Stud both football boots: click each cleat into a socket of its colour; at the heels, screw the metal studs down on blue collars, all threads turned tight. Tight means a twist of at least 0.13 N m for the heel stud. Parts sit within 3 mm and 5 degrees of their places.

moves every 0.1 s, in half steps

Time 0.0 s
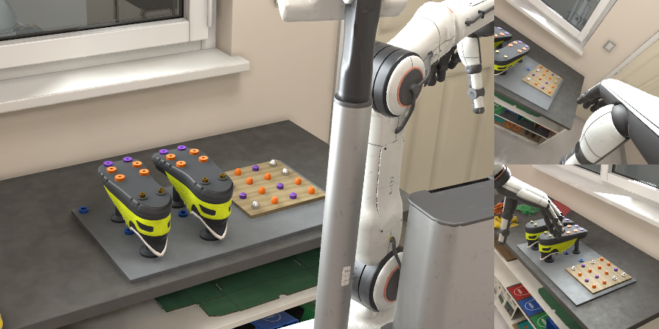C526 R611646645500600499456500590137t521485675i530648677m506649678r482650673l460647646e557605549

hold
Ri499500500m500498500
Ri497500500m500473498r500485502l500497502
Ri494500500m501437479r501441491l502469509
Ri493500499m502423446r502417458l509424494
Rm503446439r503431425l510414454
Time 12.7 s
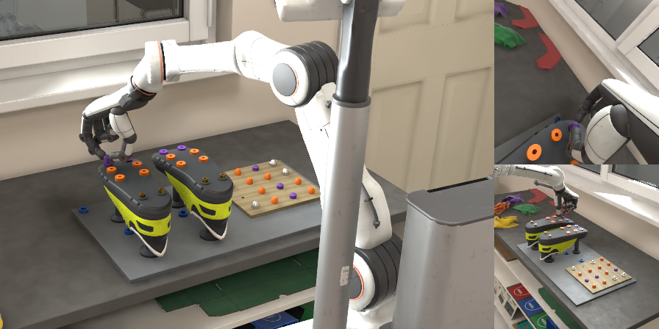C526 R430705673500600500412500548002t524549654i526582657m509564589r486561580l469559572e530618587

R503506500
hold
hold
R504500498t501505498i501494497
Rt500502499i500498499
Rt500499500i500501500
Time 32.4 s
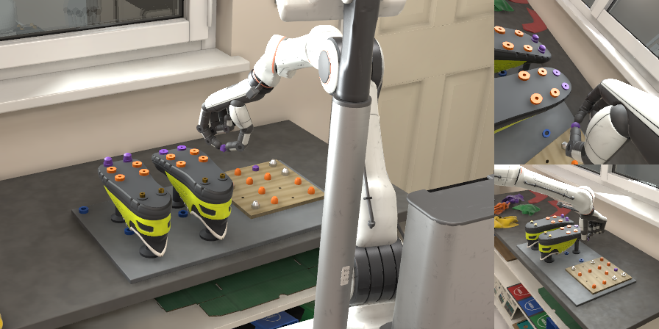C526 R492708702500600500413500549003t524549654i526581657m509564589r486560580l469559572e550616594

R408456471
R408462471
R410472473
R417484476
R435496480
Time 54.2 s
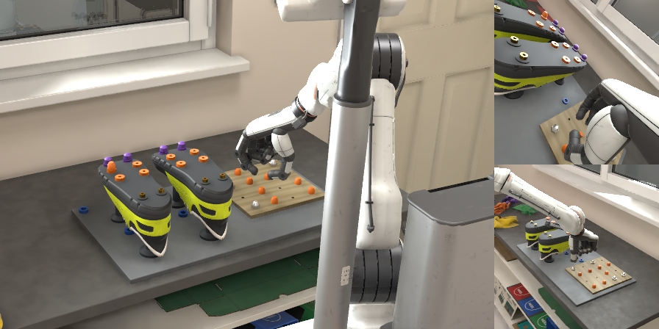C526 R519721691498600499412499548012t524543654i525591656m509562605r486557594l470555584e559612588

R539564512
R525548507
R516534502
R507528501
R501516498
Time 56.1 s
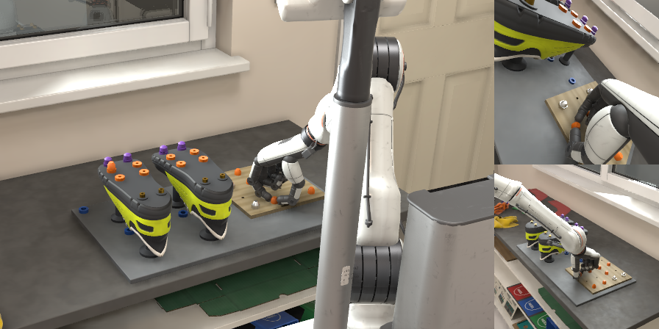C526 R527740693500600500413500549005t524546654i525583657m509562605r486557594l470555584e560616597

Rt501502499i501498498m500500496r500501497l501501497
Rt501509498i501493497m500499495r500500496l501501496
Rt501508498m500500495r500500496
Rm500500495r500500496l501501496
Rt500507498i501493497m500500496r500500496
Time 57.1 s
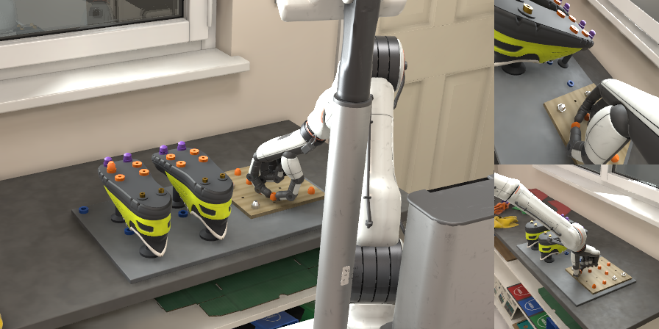C526 R526736693500600500413500549001t524549654i526582656m509562592r486558582l469558574e560616595

R476462492m500501497r499502498l500501498
R463448489
R450432483
R438422479m500501499r500502498l500500499
R429420477
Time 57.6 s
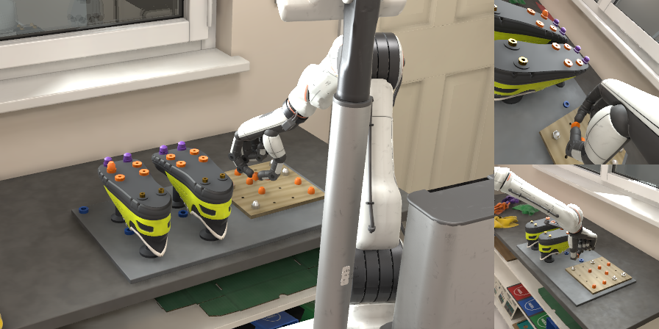C526 R513720690500600500413500549002t524549654i526582657m509563589r486560580l469559572e557612586

R425422479
R420426478
R419432477
R414438474
R410446473
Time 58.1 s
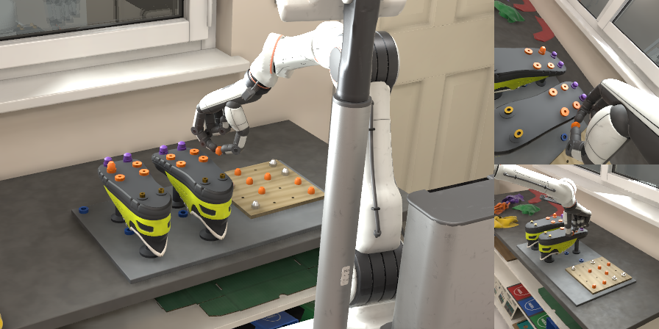C526 R490702684501600500413500549002t524549654i526582657m509564589r486561579l468559572e553609578

R403458472
R398474471
R397490470
R398498471500498503500
R403506472
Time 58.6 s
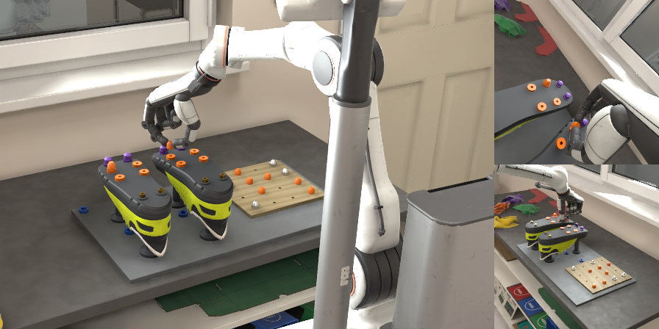C526 R462697677501600500412501548002t524549654i526582657m509564589r486561579l468559572e547610578

R410510476
R429508480500500503500
R451504485
R476500492
hold
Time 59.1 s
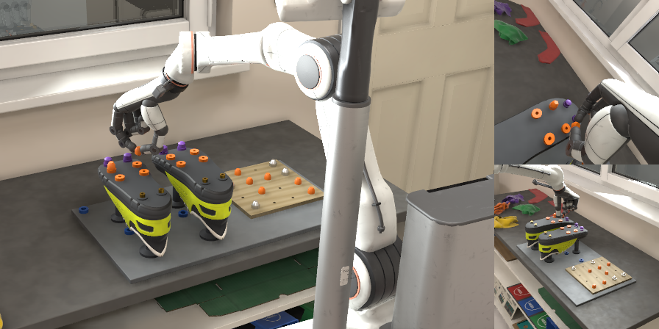C526 R447699673501600500412501548002t524549654i526582657m509564589r486561579l468559572e540612581

hold
hold
hold
hold
hold
R506498499
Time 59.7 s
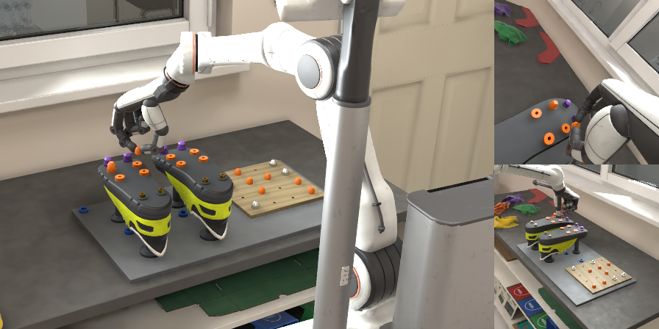C526 R447699673500600500412500548002t524549654i526582657m509564589r486561579l468559572e540612581

hold
R503498500
hold
hold
R499508489
R495516484
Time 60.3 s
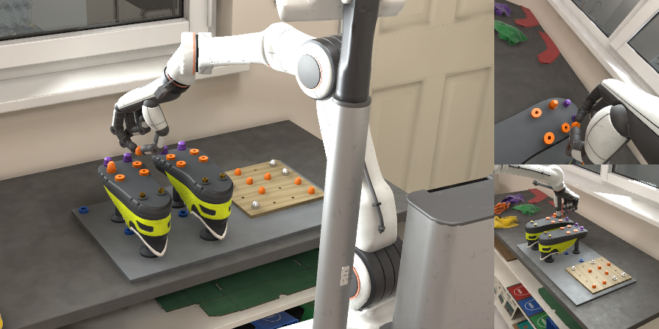C526 R448699673500600500412500548002t524549654i526582657m509564589r486561579l468559572e540612581

R497518485
R499512492
R501508496
R502508497
R503506500
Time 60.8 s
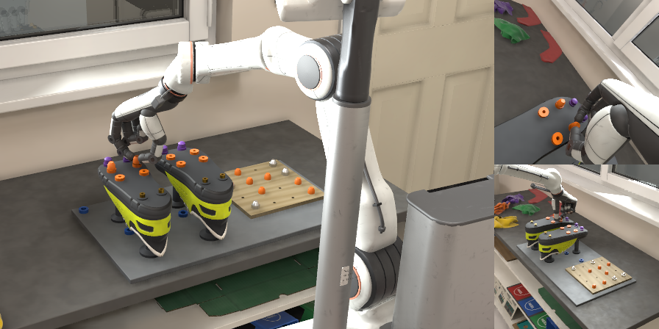C526 R447704670500600500412500548002t524549654i526582657m509564589r486561579l468559572e540612580

hold
hold
Rt500503499i501496498
Rt500500501i500499500
Rt500499500i500501500
Rt500498500i500502500
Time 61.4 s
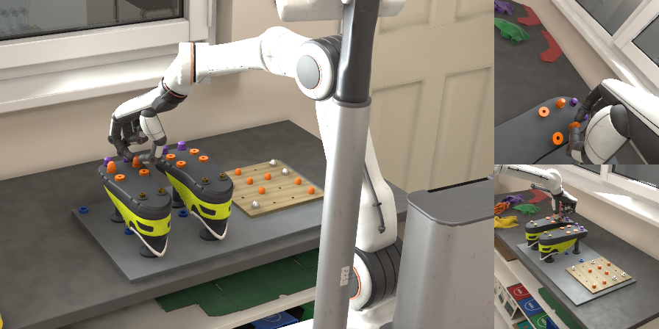C526 R446704670500600500412500548003t524549655i526582657m509564589r486561579l468559572e540612580

Rt500498500i500503500
R501496498t500497500
R501484498t500493501i499507500m500499506r500498505l501498504
R506472499t500495500m500499508
R518466506t500498500i499504500m500501510r500498510l501497508
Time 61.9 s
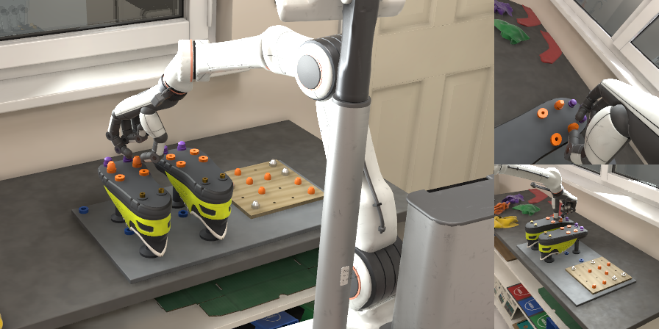C526 R447702670500600500412500548013t524542655i525590657m509563594r486559583l469557575e540612580

R535466514m500500509r500498507l500499505
R559474528m500499507r500500505l500500505
R582484538m499500503r500500503l501500502
R597496545m499500503r500500503l501500502
R602506549m500500502l501500502
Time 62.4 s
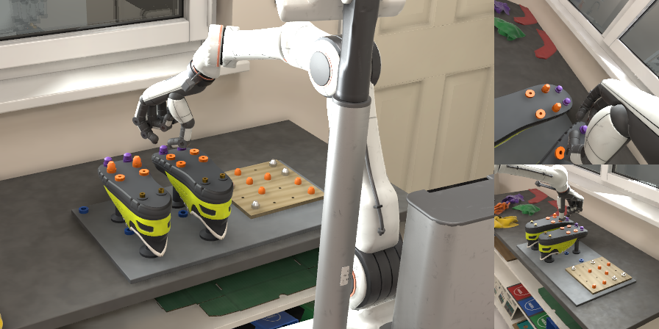C526 R464696679499600500412499548013t524543655i524591657m509562603r486558592l469556582e546610579

R602516549r500499502
R602524549m500500501l500499502
R598532546
R597540545
R592548544l501500500
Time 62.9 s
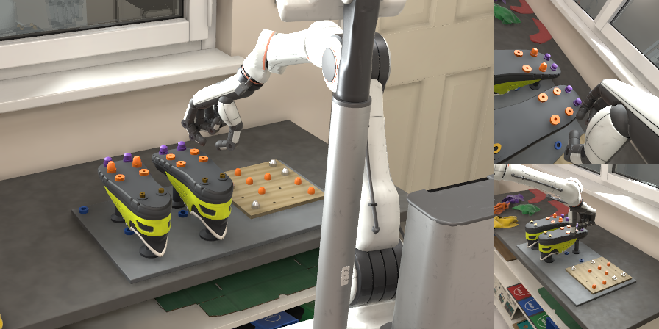C526 R490704692499600500412499548013t524543655i524591657m509562605r486557594l469555585e551612585

R591558543
R583564540
R579570536
R568576533
R559578528
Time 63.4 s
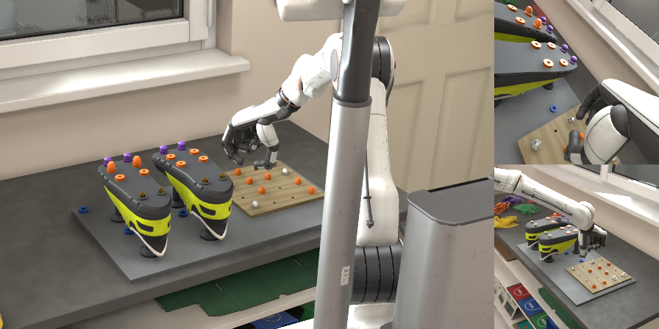C526 R512722702499600499412499548013t524543655i524591657m509562605r486557594l470555584e556617597

R544568519
R530552511
R516540505
R506530502
R501516498
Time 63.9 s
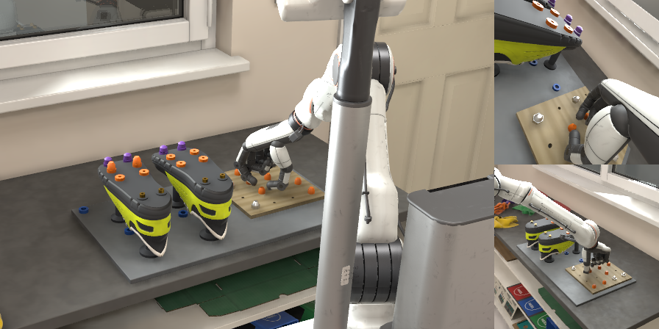C526 R519737706499600499412500548013t524543655i524591657m509562605r486557594l470555584e557622605

R501502498
hold
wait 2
R498498499
R497498498
hold
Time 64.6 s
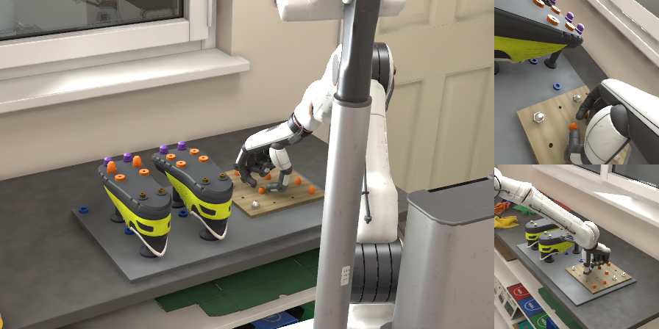C526 R519737706500600500412500548013t524543655i524591657m509562605r486557594l470555584e557622605

hold
hold
R501508498t500505500i501495500
R501516498
R501512498i500494500
R501502498t500502500i500494500
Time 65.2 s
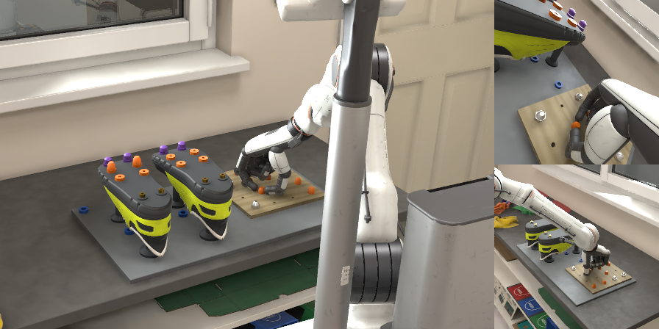C526 R519740706499600500412500548006t524547655i525586657m509562605r486557594l470555584e557622606

Rt500502500
Rt500502500
Rt500499500i500498499
Rt501502498i501495497m500500498r500501498l500500498
Rt501505497i502493496m500500495r500500496l501500496
